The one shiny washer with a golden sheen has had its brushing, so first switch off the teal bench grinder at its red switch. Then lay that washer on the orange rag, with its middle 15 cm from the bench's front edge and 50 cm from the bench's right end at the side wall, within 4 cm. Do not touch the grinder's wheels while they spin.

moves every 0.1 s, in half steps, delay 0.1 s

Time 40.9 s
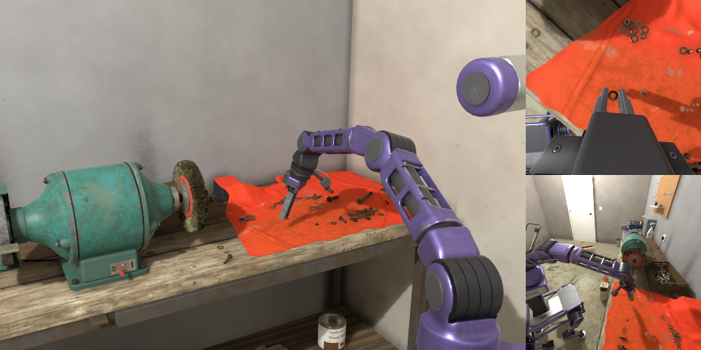C517 R517651631469594514542500591019e575581544

R531538527500510500500
R514540512
R505534503
R498522500
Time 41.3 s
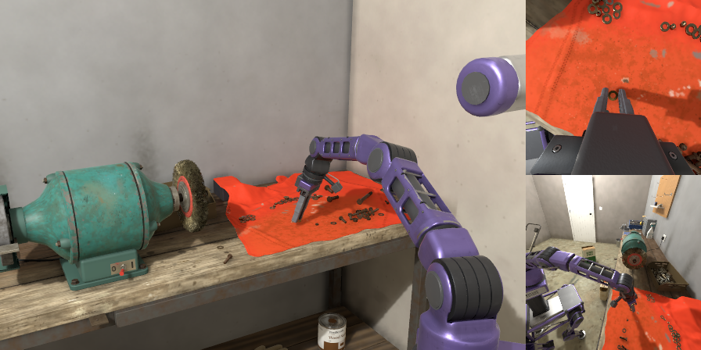C517 R527658640470594517551500586019e577588548

R498514500
R500508500
R500502498
hold
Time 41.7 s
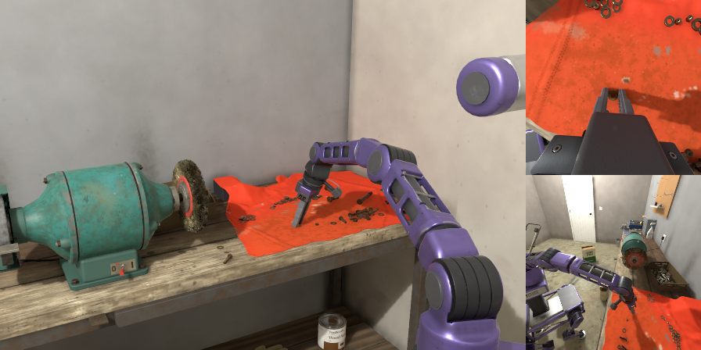C517 R527661640470594518551500586019e577589548

hold
hold
R500502500500500500512
hold
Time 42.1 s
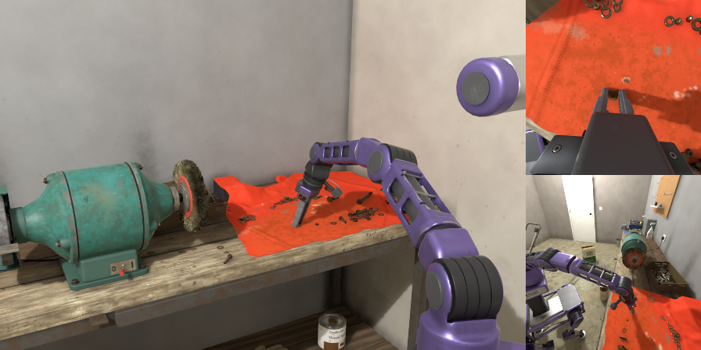C517 R527661640470594518551500586019e577588548

hold
hold
R500500500
R500490500
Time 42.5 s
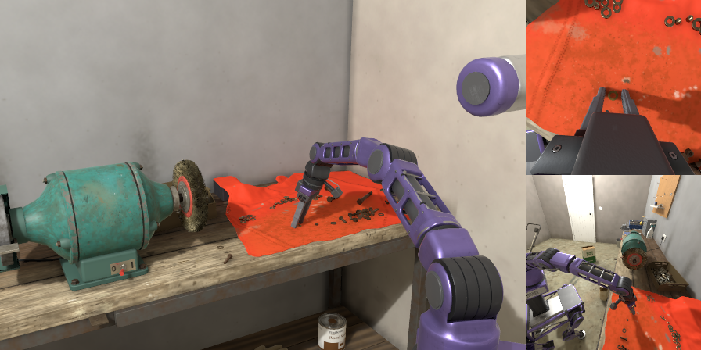C517 R527661640470594518551500586031e578588548

R500474500500500500506
R501454496
R504436491500500500525
R509422484
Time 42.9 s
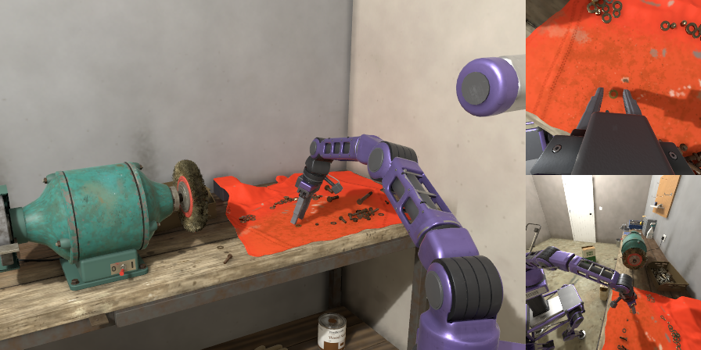C517 R527656639470594518551500586037e578586547

R512420477500500500524
R514428477
R511444482500500500508
R508462488
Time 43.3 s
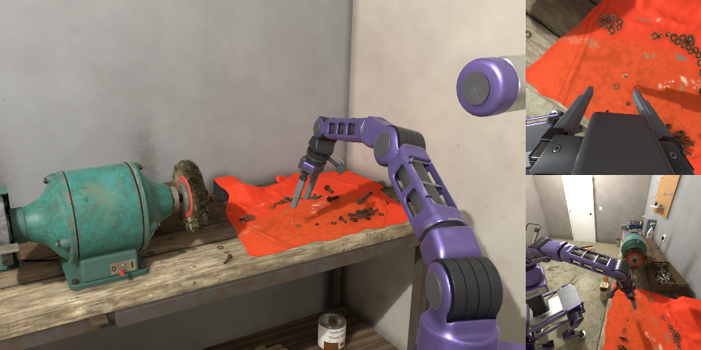C517 R529642636470594518551500586075e580575542

R503476493
R502492498
hold
hold
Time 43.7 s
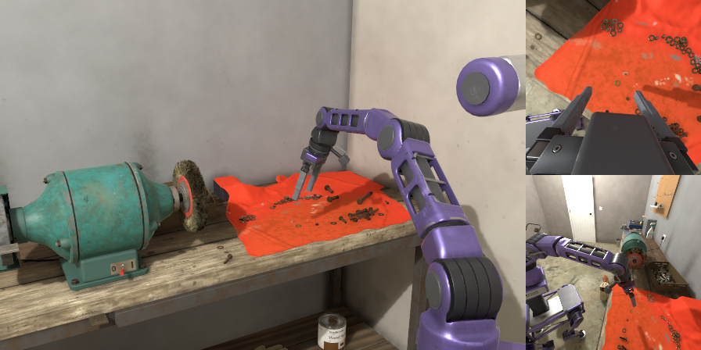C517 R531634633470594518551500586080e581572540

hold
hold
hold
hold
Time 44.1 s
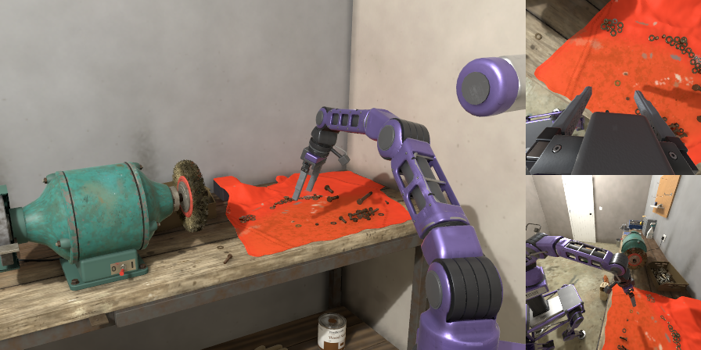C517 R531634633470594518551500586080e581572540

hold
hold
hold
hold
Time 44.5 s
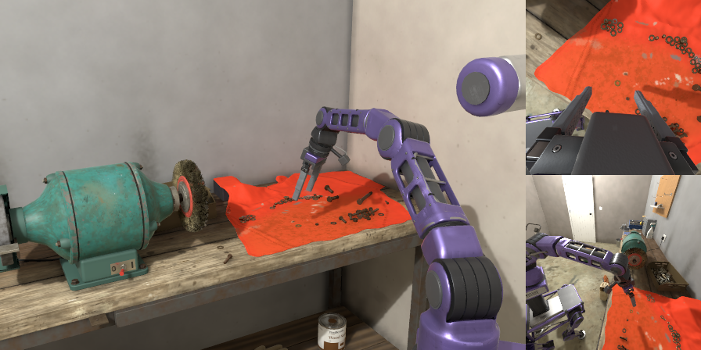C517 R531634633470594518551500586080e581572540

hold
hold
hold
hold
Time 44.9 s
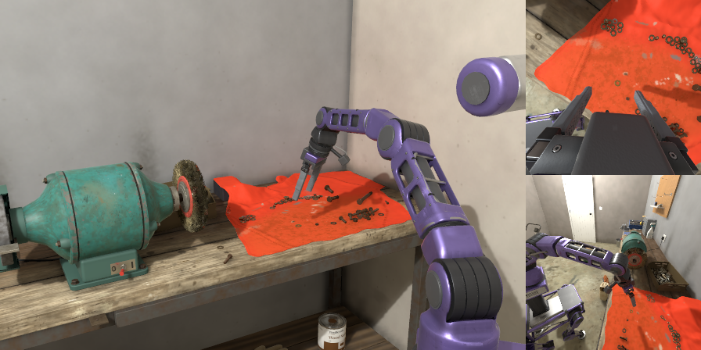C517 R531634633470594518551500586080e581572540

hold
hold
hold
hold
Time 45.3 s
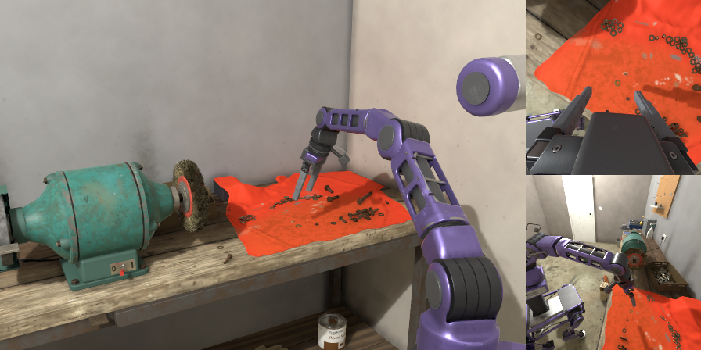C517 R531634633470594518551500586080e581572540

hold
hold
hold
hold
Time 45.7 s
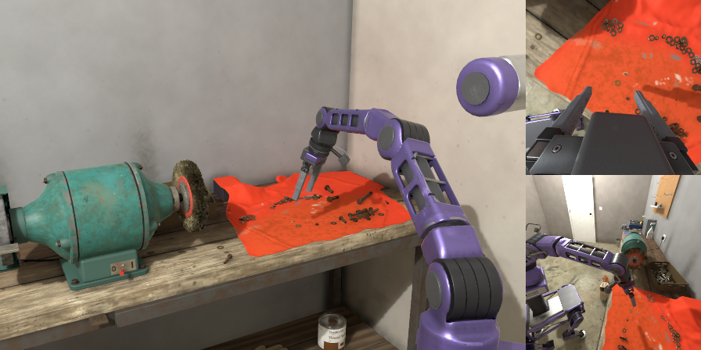C517 R531634633470594518551500586080e581572540

hold
hold
hold
hold
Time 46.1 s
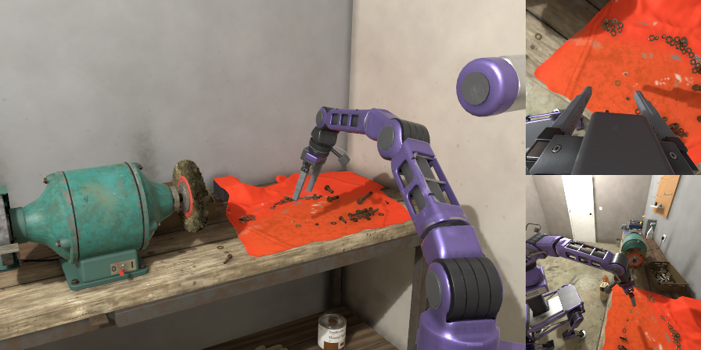C517 R531634633470594518551500586080e581572540

hold
hold
hold
hold
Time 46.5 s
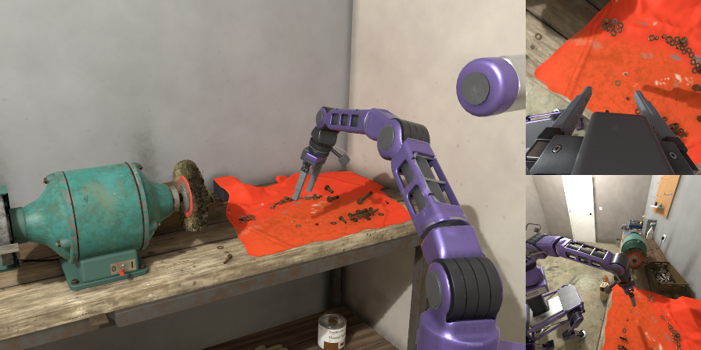C517 R531634633470594518551500586080e581572540

done
